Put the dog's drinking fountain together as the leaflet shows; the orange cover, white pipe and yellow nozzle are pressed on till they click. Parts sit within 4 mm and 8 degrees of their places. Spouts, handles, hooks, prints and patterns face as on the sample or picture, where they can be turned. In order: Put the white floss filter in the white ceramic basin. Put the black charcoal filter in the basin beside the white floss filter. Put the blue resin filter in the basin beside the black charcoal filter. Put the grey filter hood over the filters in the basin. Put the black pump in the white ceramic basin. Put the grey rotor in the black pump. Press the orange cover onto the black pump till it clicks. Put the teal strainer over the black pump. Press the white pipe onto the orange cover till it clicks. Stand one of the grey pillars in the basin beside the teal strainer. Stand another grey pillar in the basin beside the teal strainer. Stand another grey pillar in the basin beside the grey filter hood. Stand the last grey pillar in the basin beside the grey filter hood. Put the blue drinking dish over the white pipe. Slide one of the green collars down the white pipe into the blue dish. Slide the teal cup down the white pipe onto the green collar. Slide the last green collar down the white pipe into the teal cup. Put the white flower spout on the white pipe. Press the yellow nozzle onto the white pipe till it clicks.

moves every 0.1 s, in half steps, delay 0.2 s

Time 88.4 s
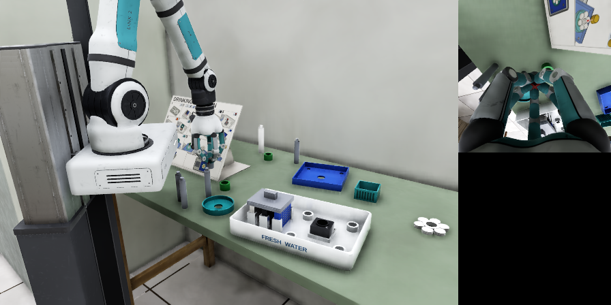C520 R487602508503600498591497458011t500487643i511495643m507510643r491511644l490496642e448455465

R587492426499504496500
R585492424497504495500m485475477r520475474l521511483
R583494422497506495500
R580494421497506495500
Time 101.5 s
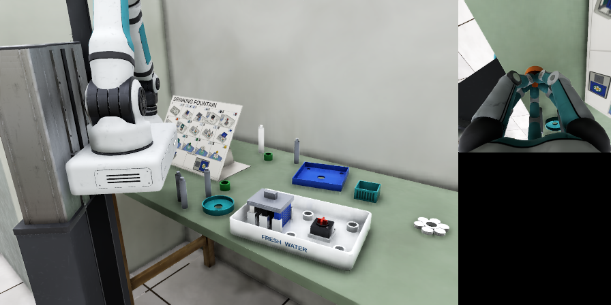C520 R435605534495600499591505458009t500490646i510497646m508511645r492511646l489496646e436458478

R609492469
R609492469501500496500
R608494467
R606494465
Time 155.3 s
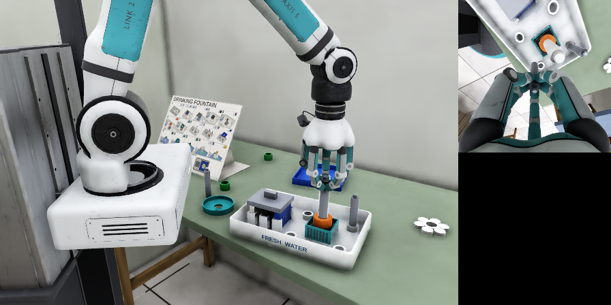C520 R552586419499600501583501445013t500486645i513496645m508512645r491512645l486496645e477457403

R508548491
R498528498m482471472
R496510499
hold
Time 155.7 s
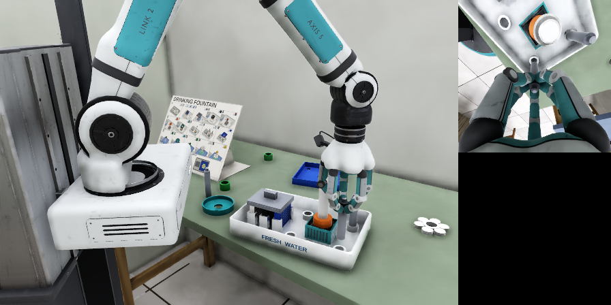C520 R559597415500600500583500445013t500486645i513496645m508512645r491512645l486496645e488462403

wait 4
R496498497
hold
hold
hold
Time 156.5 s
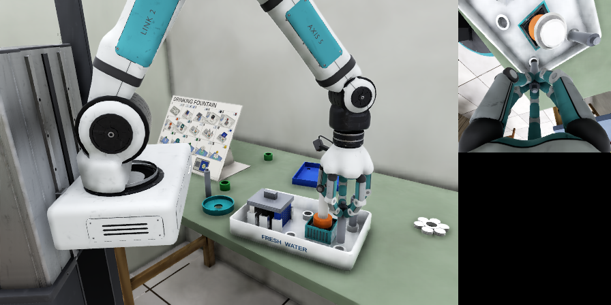C520 R559598415500600500583500445013t500486645i513496645m509511645r491512645l486496645e489462403

R498512498
R496524497498500498500
R496528497
R496522499
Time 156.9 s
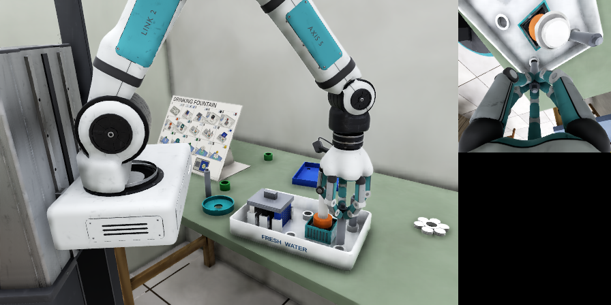C520 R559601414501600500583499445013t500486645i513496645m509511645r491512645l486496645e490463404

R498520498
R498516498
R498510498
hold
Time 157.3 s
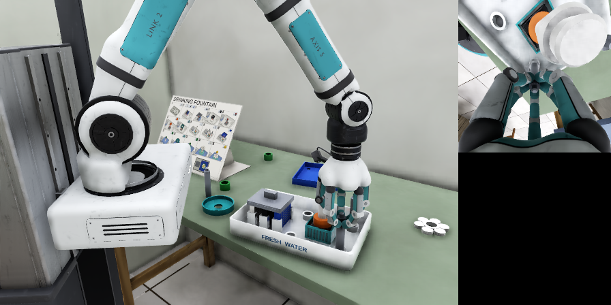C520 R559606414501600499583499445013t500486645i513496645m509511645r491512645l486496645e493465404

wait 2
Rt500493499i503499499m502503499r499502499l497499499
Rt500491498i507498500m504506500r496506500l493498500
Rt500491498
Rt500490499i507498499m504506499r496506499l493499499
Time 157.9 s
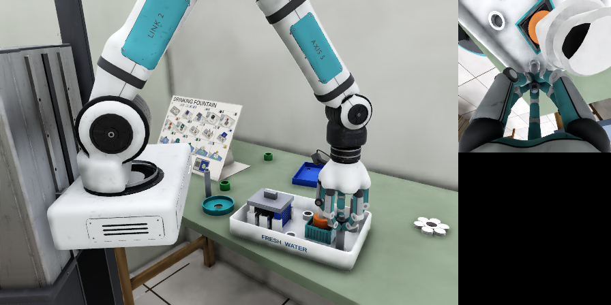C520 R559607414501600499583499445014t500485645i513495646m509511645r491512645l486495645e494465404

Rt500496502i508498501m504506501r495506501l493498501
Rt500499503i505499501m503504501r497504501l496498501
Rt500502503i502499502m501502502r499502502l498499502
Ri500500501
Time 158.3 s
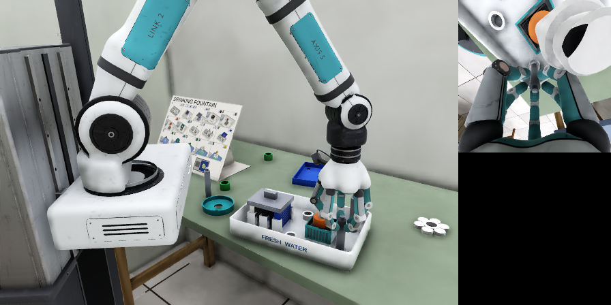C520 R559607414501600499583499445032t500474643i521493645m513518644r487518644l478494644e494465404

Rt500501501r501499501l501500501
hold
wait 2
R498476498i499500500l501500500
R498452500t500502499i497501499m498498499r502497499l503501499
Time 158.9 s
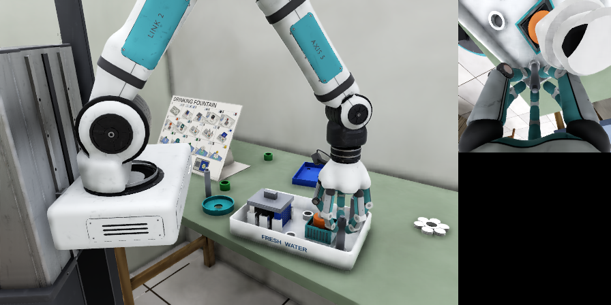C520 R559607414501600499583499445033t500476646i524492646m515520646r486520646l477492646e494465404

R494424501t500501500i499500500m499499500r500499500l501500500
R486408508
R467408523t500499501
R448424537
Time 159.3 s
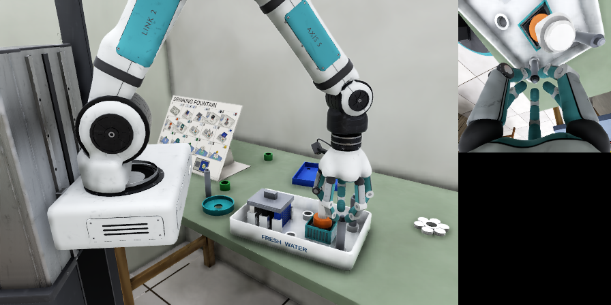C520 R558598415501600499583499445030t500477646i522493646m514519646r487518646l478493646e487462403

R430452550
R420476559
R415490564502500502500
R413496563
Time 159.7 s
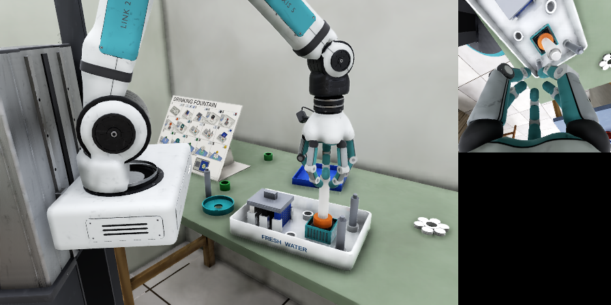C520 R546581424502600499583498445031t500476647i522492646m514519646r486519646l478493646e467455403

R413500563
R413500563
R413500565
R413500565
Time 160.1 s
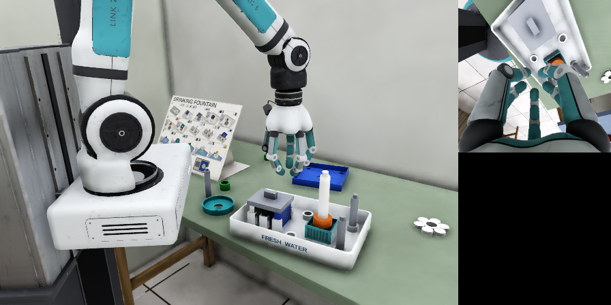C520 R530581437501600499583498445031t500476647i522492646m514519646r486519646l478493646e459453402

R413500565
R415498564
R415498564
R415500566502500502500
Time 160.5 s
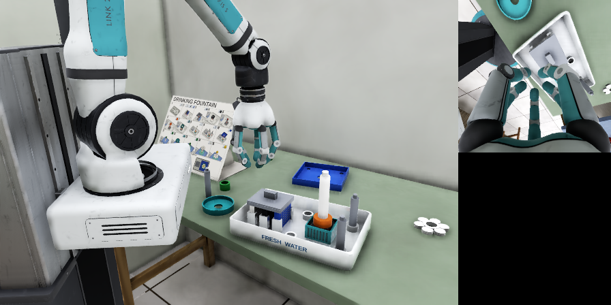C520 R512581451501600499584498445031t500476647i522492646m514519646r486519646l478493646e452453400

R413500565
R415500566
R415500566
R415500566
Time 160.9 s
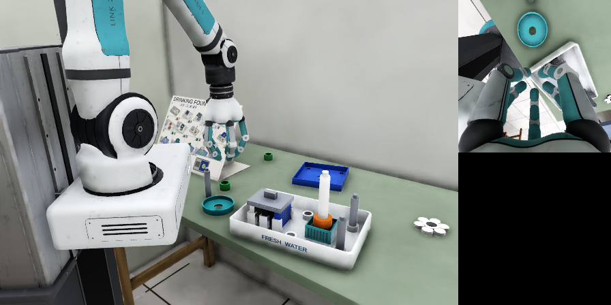C520 R491581467501600499584498445031t500476647i522492646m514519646r486519646l478493646e451453400

R413500565
R415504566
R419520563
R426538558
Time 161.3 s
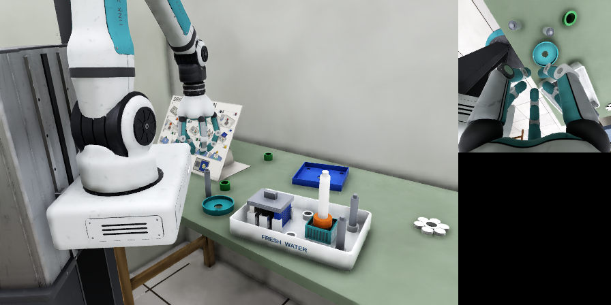C520 R475581479501600499584498445031t500476647i522492646m514519646r486519646l478493646e451453404

R445560545501500504500
R464572528
R484564511
R495542503
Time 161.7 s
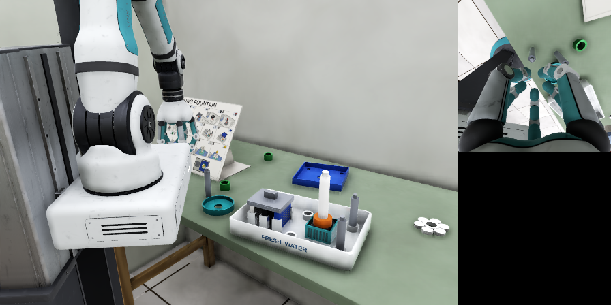C520 R460588491501600499584499445031t500476647i522492646m514519646r486519646l478492646e451455418

R498520498502500500500
R500506498
hold
hold
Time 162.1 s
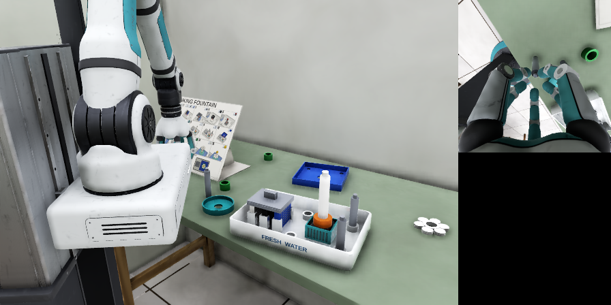C520 R458598493500600499584500445031t500476647i522492646m514519646r486519646l478492646e452458427

hold
hold
R502498498
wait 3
R500512498
R502526498
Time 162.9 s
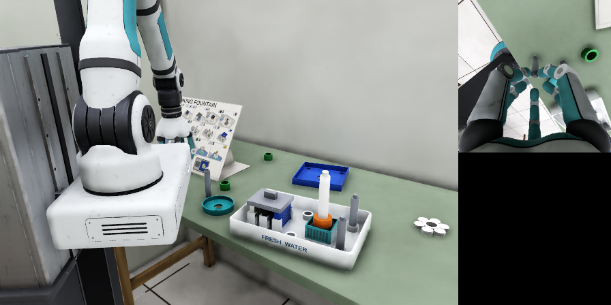C520 R458598493500600500584500445031t500476647i522492646m514519646r486519646l478492646e452458427

R502536500
R502538500
R500532498
R500522498
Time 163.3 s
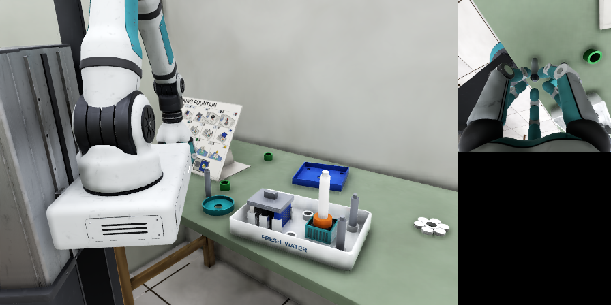C520 R458604493500600500584500445031t500476647i522492646m514519646r486519646l478492646e452460433

R500510498
hold
hold
Rt500503499i499501500r501499500l501501500
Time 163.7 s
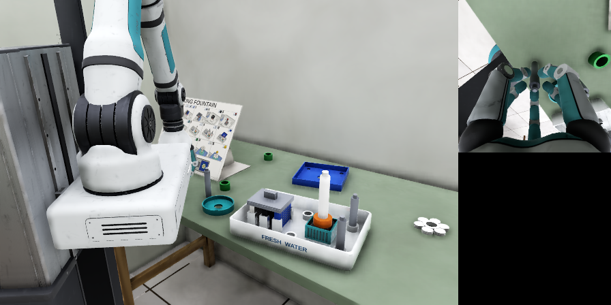C520 R458609493500600500584500445031t500476647i522492646m514519646r486519646l478492646e453462436

Rt500506499i496502500m498497500r503496500l504502500
Rt500509499i493503500m496494500r505494500l508503500
Rt500511500i490503500m494491500r506492500l510503500
Rt500505500i490503500m494491500l510503500
Rt500499500i495501500m497496500r500500499l505502500
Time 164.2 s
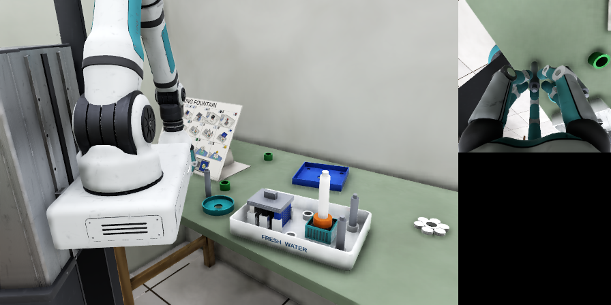C520 R458609493500600500584500445019t500484646i517495647m511515647r490514647l484495647e453462436

Rt500506497i493502495m495494495r506492495l508503495
Rt500517489i479507484m487482484r514480484l522507483
Rt500526482i468511472m480473472r521471473l534511470
Rt500527481i466511470m479471470r522470470l536512468
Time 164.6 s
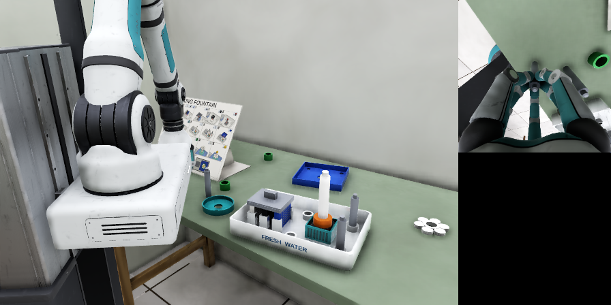C520 R458608493500600500584500445016t500485647i514495647m509513647r490513647l486495648e453462436

R500494498l535511469
R500476498t500525482i467511472
R503452496
R508424491
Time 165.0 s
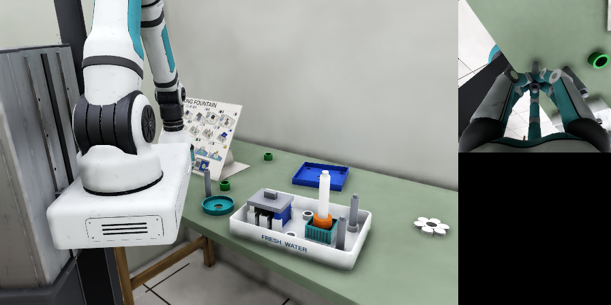C520 R458608493500600500584500445013t500487645i513496645m508512646r491512646l487496646e453462436

R517406483
R539412464
R560434448500500500500
R577462437
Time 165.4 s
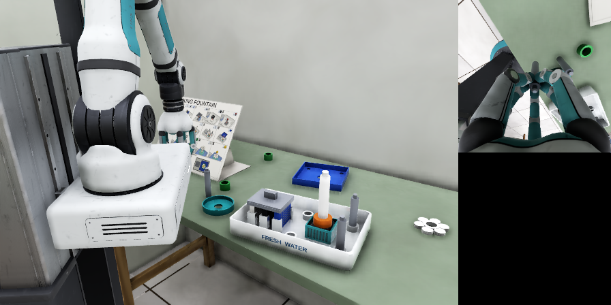C520 R461591491500600500584500445013t500487645i513496646m508512646r491512646l487496646e452456422

R584484430
R586498428
R586500428
R586500428
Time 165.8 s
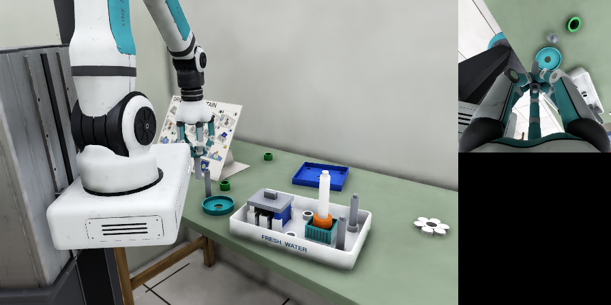C520 R479584475499600501584501445013t500487645i513496646m508512646r491512646l487496646e452453405

R587500426
R589500427
R589502427498500498500
R587502426
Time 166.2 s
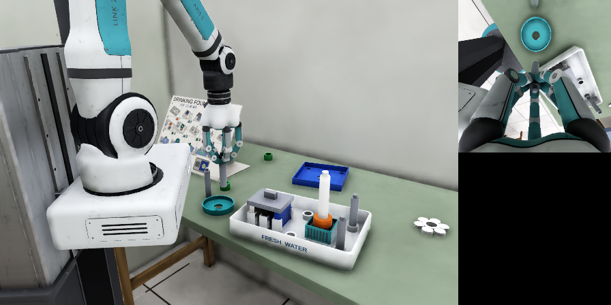C520 R495584462499600501584501445013t500487645i513496646m508512646r491512646l487496646e452453401

R587500426
R587500426i467510472l535512469
R586502428
R584512432
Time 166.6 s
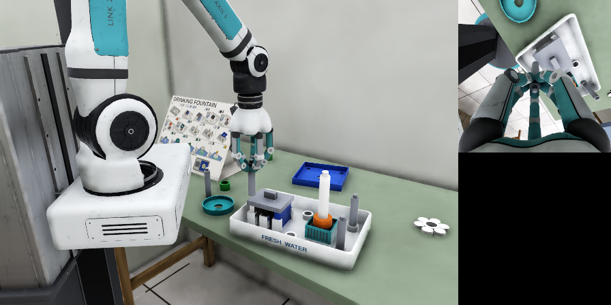C520 R514584447499600501584501445013t500487645i513496646m508512646r491512646l487496646e454453401

R575524436
R556546451
R536560470
R517556485
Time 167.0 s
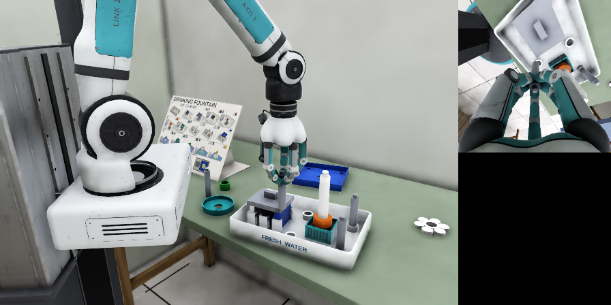C520 R530588433499600501584501445013t500487645i513496646m508512646r491512646l487496646e462454403

R505542493
R498522498
hold
R498498498
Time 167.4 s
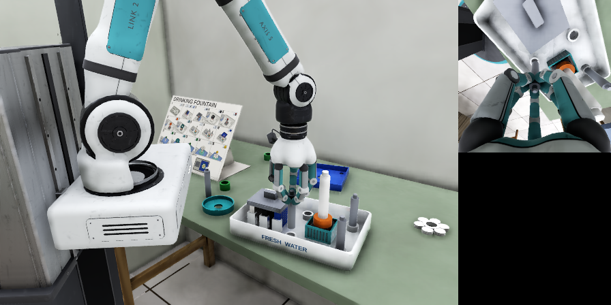C520 R534599431500600500584500445013t500487645i513496646m508512646r491512646l487496646e474457407

hold
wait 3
R496498497
hold
hold
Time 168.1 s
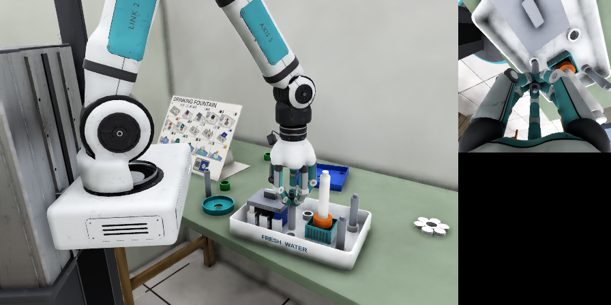C520 R534599431500600500584500445013t500487645i513496646m508512646r491512646l487496646e474457407

hold
R498512500498500500500
R498524500496500501500
R498526500
R498522498
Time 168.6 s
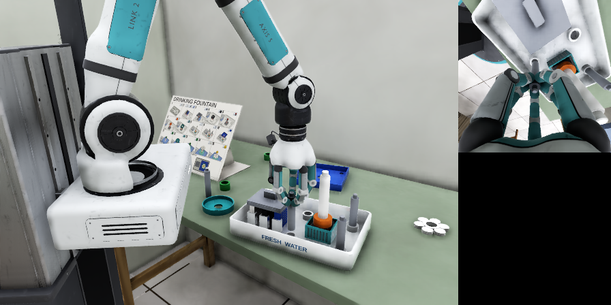C520 R534600431500600499584500445013t500487645i513496646m508512646r491512646l487496646e475457407

R498520498
R498518498
hold
hold
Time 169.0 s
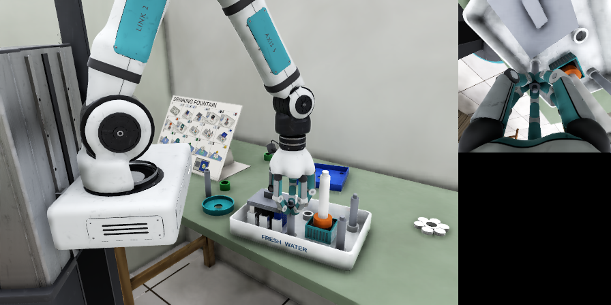C520 R534606431499600498584500445013t500487645i513496646m508512646r491512646l487496646e481460410

R498500498
Rt499525482i467510473m480471471r521470471l535513468
Rt500509493i484505489m490485488r511484487l519507486
Rt500491498i507498500m504506500r496506500l493498500
Rt500491498
Rt500490498i507499500r496506500l493498500
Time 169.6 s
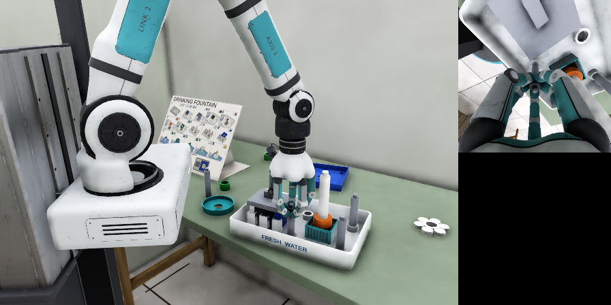C520 R534607431499600498584499445014t500486645i514495646m509512646r491512646l486495646e481460410

Rt500492501i507498499m504506499r496506500l493498499
Rt500497503i506498501m503505501r497504501l494498501
Rt500500503i503498501m502503501r498502501l497499501
Ri501499502m501501502
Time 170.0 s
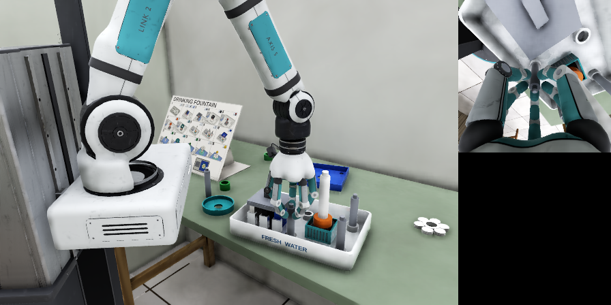C520 R534607431499600498584499445030t500476643i520494645m512518645r487518645l480494646e481460410

Rt500501501m500499501
hold
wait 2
R498476498i499500500r501499500l501500500
R498450500
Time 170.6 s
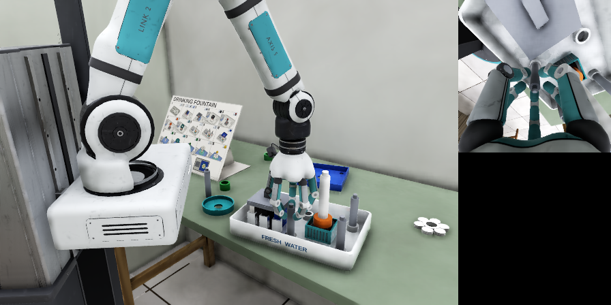C520 R534607431499600498584499445034t500476647i523492647m514520647r485520646l477493647e481460410

R491424506
R480414519
R461436544
R443470569
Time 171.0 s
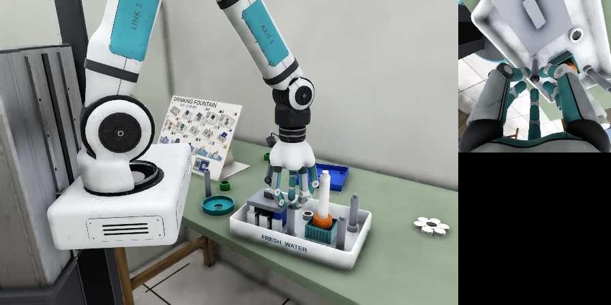C520 R533595432500600498584499445033t500476647i523492647m514520647r486519646l477493647e469455406

R434498582
R432510583
R432514583502500500500
R430514583
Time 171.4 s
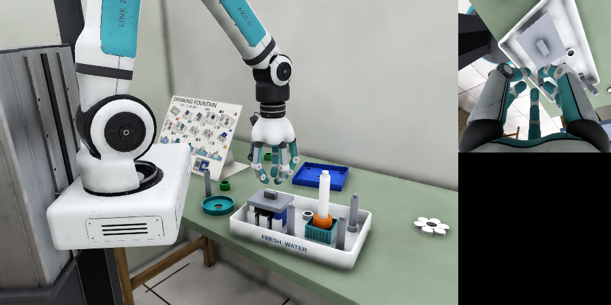C520 R523589444500600497584499445033t500476647i523492647m514520647r486519646l477493646e463454406

R430516583
R432516583
R432516583504500501500
R432514583
